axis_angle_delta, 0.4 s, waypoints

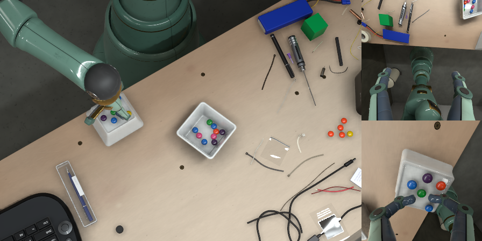R 388 -328 47, -2 5 -100, -92 -39 0, 16, tips 0 -13 84, 0 13 85. L 342 16 269, 0 0 -100, 0 -100 0, 83, tips 0 50 96, 0 -49 97. Camera 778 -457 1112, -26 21 -94, 54 84 4

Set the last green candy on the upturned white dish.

right position: 0.0 0.0 2.2; gripper: 1.5; thumb: 0.0 0.0 0.0; index: 0.0 0.0 0.0
left position: 0.0 0.0 0.0; rotation: -0.70 -0.72 0.03 0.1
